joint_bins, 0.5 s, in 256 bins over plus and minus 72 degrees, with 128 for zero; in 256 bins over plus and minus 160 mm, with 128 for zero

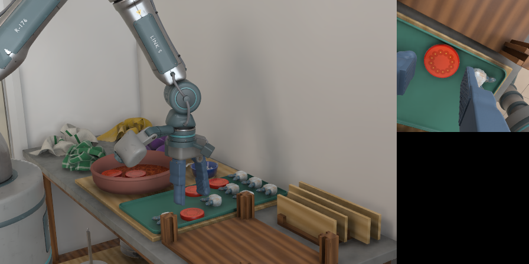R joints 10 36 119 -4 28 -118, 476 -90 73, -6 -2 -100, -93 -36 7, 61. Torso joints 232. Base. Camera 50 -1374 622, 33 90 -28, 93 -36 -4

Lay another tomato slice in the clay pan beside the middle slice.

128 130 128 128 127 128 173 128 128 128 128
